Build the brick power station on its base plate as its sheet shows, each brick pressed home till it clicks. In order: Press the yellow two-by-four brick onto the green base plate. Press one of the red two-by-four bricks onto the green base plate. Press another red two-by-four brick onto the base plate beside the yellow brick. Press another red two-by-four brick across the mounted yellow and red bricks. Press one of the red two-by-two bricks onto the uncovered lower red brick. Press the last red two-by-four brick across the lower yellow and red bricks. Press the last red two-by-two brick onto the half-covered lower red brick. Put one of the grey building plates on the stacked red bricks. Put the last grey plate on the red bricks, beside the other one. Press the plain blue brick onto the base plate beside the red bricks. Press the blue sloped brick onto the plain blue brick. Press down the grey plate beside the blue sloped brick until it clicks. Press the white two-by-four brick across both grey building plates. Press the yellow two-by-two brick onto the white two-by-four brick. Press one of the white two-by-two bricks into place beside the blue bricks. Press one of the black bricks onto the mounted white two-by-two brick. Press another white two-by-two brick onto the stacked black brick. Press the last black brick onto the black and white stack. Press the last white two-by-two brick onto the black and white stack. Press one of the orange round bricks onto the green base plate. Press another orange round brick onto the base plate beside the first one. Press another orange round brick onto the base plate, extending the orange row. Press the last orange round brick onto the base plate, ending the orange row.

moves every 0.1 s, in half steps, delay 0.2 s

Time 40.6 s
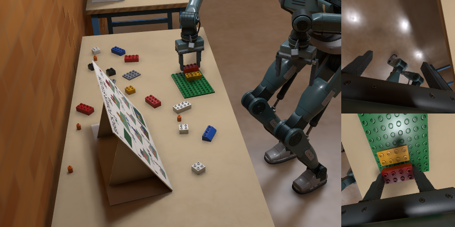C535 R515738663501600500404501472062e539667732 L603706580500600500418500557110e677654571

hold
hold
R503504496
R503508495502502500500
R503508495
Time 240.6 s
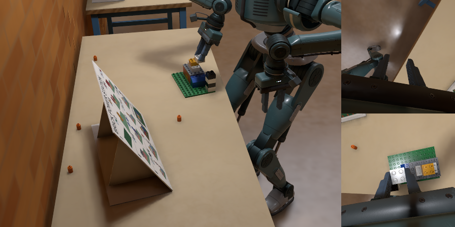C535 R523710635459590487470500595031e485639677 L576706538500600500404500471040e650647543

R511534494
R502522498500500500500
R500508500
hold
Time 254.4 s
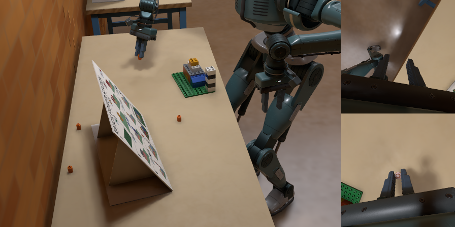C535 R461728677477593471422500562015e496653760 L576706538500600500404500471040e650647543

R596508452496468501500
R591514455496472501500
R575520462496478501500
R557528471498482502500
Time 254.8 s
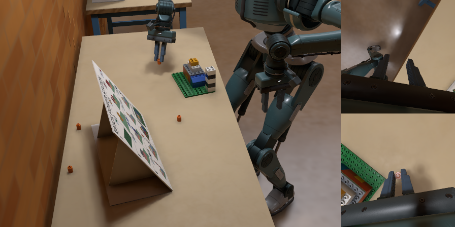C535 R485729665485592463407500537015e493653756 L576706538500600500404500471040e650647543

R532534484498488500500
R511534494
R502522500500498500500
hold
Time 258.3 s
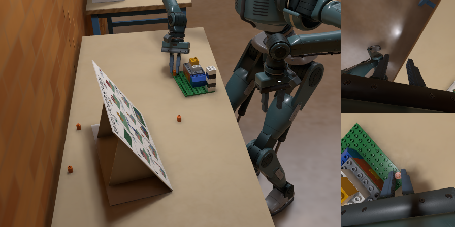C535 R499739659490591459403500523015e487658747 L576706538500600500404500471040e650647543

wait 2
R500504500
R500508500
R500510500
R500510500
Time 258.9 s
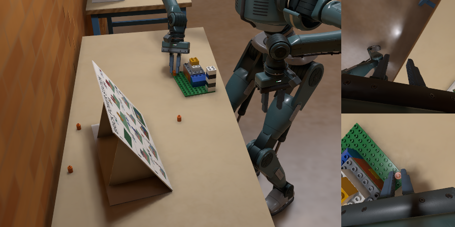C535 R498739659490591459403500523015e487658747 L576706538500600500404500471040e650647543

R500510498
R500510498
R500506500
R500502500
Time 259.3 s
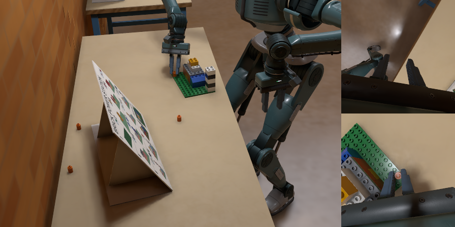C535 R498740658490591459403500523015e487658746 L576706538500600500404500471040e650647543

hold
hold
R500502500500500500510
R500502500500500500509
hold
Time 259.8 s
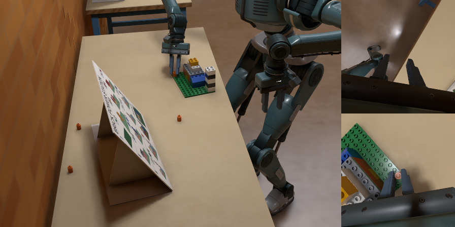C535 R498740658490591459403500523015e487659746 L576706538500600500404500471040e650647543

R502500500
R502496500
R500476500
R498456498
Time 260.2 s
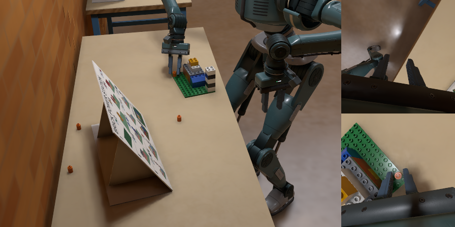C535 R498741659490591459403500523024e487659746 L576706538500600500404500471040e650647543

R493450486
R488454469500502500535
R478464440e471480445
R466472415500504500500e462478417
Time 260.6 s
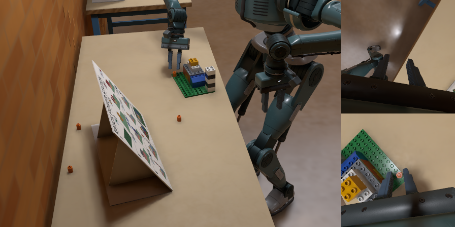C535 R498733657490591459403500523024e488656748 L576706538500600500404500471040e650647543

R463482401500504500500e463486401
R464488397500504500500e470490400
R471492394500506500500e477494393
R481490392498506500500e487496393
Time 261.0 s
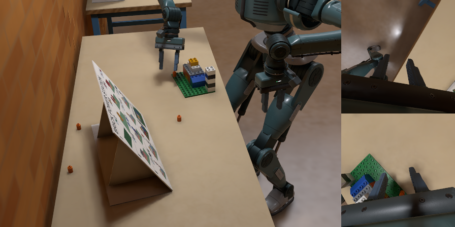C535 R492727641489591460403500526054e480652732 L576706538500600500404500471040e650647543

R497496395498506500500 Le500500500
R511498398
R525496397500504502500
R537502401500506502500
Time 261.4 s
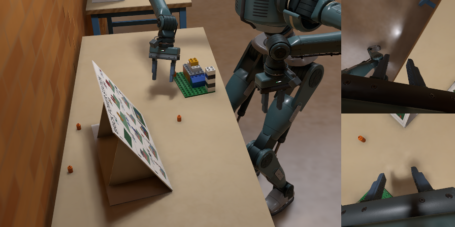C535 R487726618488591460405501530059e477651709 L576706538500600501404500471040e650648543

R543502399498506502500
R546508405498504500500
R544516417498504500500
R534526435
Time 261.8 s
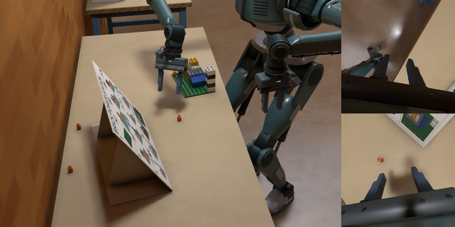C535 R493725599486591461406500533059e481653686 L576706538500600500404500471040e650647543

R520532461
R507534485500502500500
R500522498
hold
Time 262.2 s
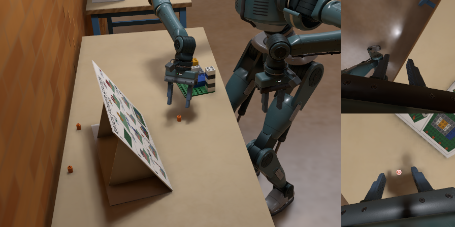C535 R502730581486591460406500535059e487658671 L576706538500600500404500471040e650647543

R500500500
hold
R498504500500500500476
R498520500
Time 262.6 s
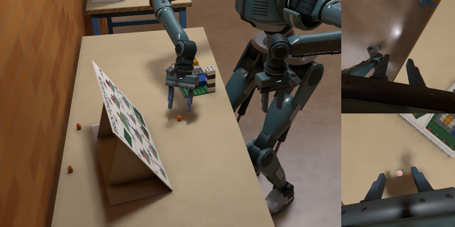C535 R502733581485591461407500536059e488660670 L576706538500600500404500471040e650647543

R498538498e506514493
R498544498
R500536500
R500520500
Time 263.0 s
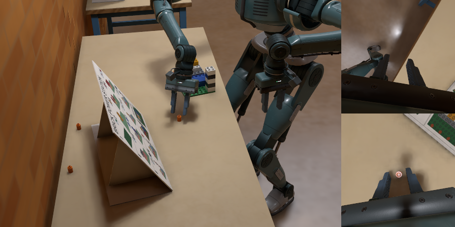C535 R501739581485591461407500536035e488662669 L576706538500600500404500471040e650647543

R500508500
hold
R502500500500500500474
hold
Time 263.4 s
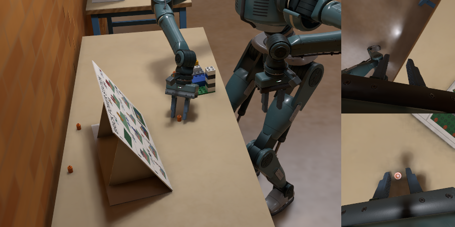C535 R501743581485591461407500536035e489665669 L576706538500600500404500471040e650647543

hold
hold
hold
hold
hold
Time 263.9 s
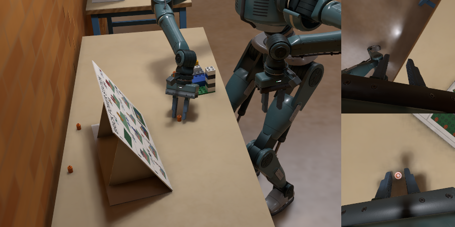C535 R502742581485591461407500536024e489665669 L576706538500600500404500471040e650647543

hold
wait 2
R498478502
R500456502500498500500
R500446508500496500500
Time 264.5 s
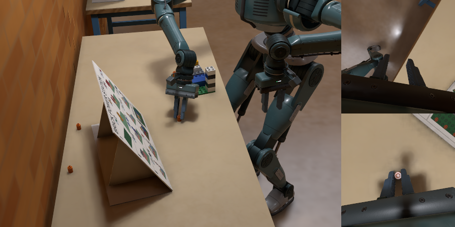C535 R502742581485591461407500536014e489665669 L576706538500600500404500471040e650647543

R500450520502492500500
R498464549504482501500
R500474578504472499500
R500484598504464499500
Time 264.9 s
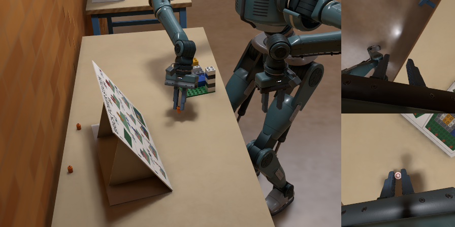C535 R501732583486591460406500533014e486659672 L576706538500600500404500471040e650647543

R500494608504458499500e467478601
R501500613504454499500e473482609
R501502613502454498500e484488609 Le500498500
R499504614500452498500e493492615 Le500504500
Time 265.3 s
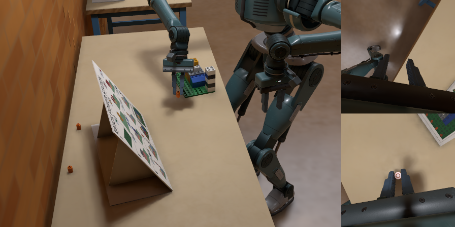C535 R502728603496592461400499508014e479654691 L576706538500600501404500471040e650647543

R499504612500452498500
R500508610498456498500
R501514604498460498500
R500524588498468498500
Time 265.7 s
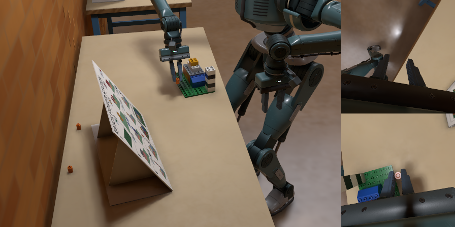C535 R502728627510592462404500473014e477652715 L576706538500600501404500471040e650647543

R502530562498478500500
R501536537498486500500
R499536514500492500500
R499524504
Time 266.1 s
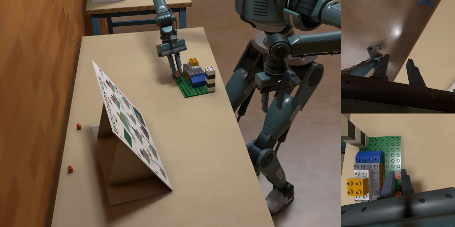C535 R502733646520591464413500451014e481654734 L576706538500600500404500471040e650647543

hold
hold
hold
R500504500
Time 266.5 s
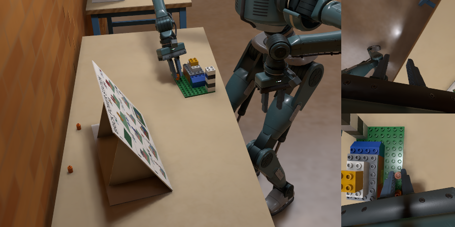C535 R502738647522591464415500448014e481656734 L576706538500600500404500471040e650647543

R500508500
R500508500
R500508500e497494493
R500508500e497494493
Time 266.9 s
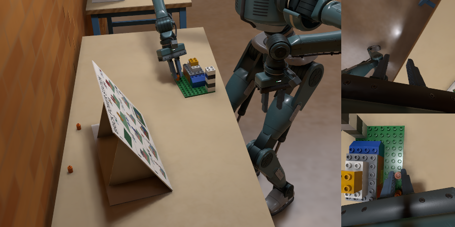C535 R502738647522591464415500448014e481657734 L576706538500600500404500471040e650647543

R500508498e499504496
R500512498e499508496
R502516498
R502514498
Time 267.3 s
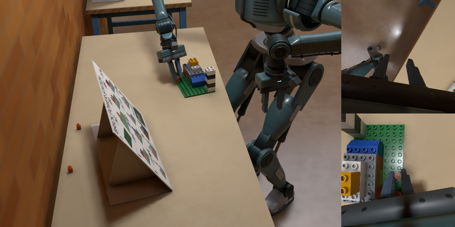C535 R503740647522591464415500448014e481657733 L576706538500600500404500471040e650647543

hold
R502508500
R500504500
hold
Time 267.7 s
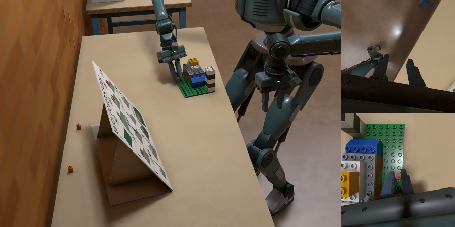C535 R503741647522591464415500448014e481657733 L576706538500600500404500471040e650648543

hold
R500504500500500500510
R500504500500500500509
hold
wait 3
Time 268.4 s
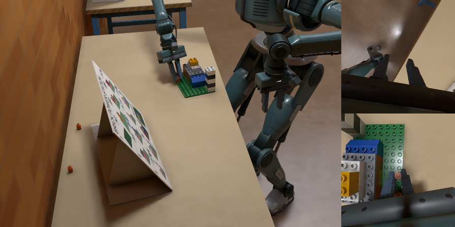C535 R503741647522591464415500448014e481657733 L576706538500600500404500471040e650648543

hold
hold
R502496500
R502484500
R500468500
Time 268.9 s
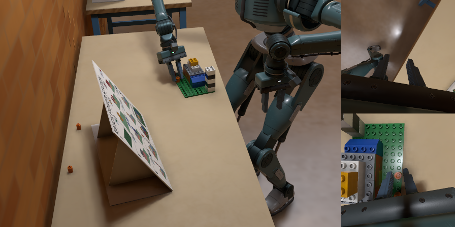C535 R502741647522591464415500448023e481657733 L576706538500600500404500471040e650648543

R498454500
R500448500500500500521
R500456500
R500468500
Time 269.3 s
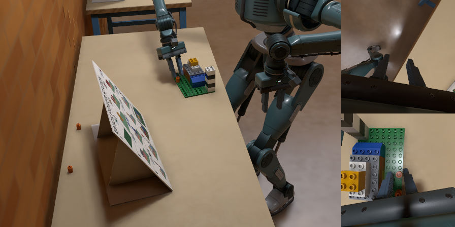C535 R503735647522591464415500448023e482655735 L576706538500600500404500471040e650648543

R500482500
hold
hold
hold
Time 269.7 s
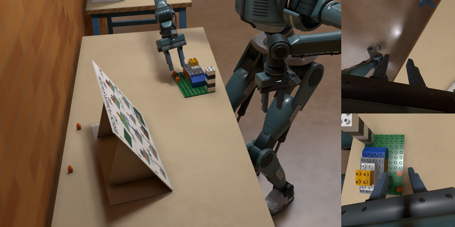C535 R503727647522591464415500448044e482652737 L576706538500600500404500471040e650648543

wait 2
B501501500
B503504500
B505509500
B508515500
B511520499
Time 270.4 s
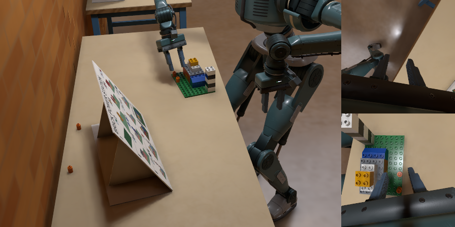C535 R503728646522591464415500448044e482652736 L576706537500600500404500471040e650648543

B514523499
B516527499
B518530500
B519533500
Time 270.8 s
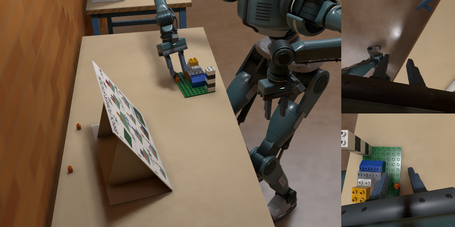C535 R503728638522591464414500448044e483652727 L576706528500600500404500471040e651648533

B520535499
B522537499
B522538499
B522537499
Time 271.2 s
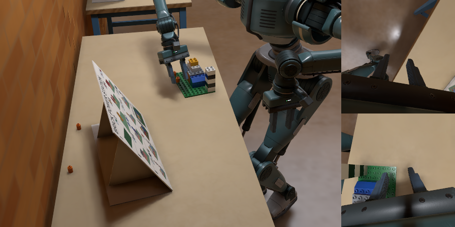C535 R505728620522591464414500448044e485652711 L577706510500600500404500471040e652648517

R500500500 B521536499
B520535500
B519533500
B518529499
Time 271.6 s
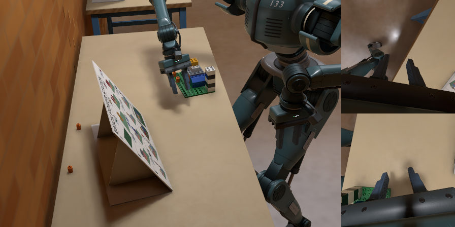C535 R506728603521591464414500449044e486652693 L578706493500600500404500472040e653648498

B516526499
B513523500
B511519500
B508515500
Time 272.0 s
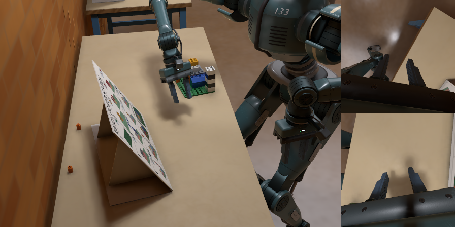C535 R507728586521591464414500449044e487652678 L579706476500600501404500472040e653648483

B505509500
B503504500
hold
hold
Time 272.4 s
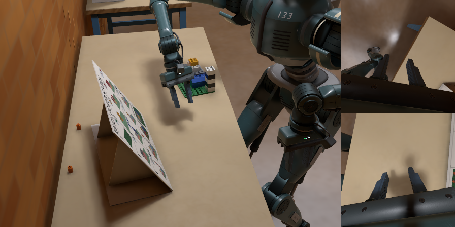C535 R508728580521591464414500449044e488652670 L580706470500600501404500472040e654648475

hold
hold
hold
R478498508500504500500
R453496519500510502500
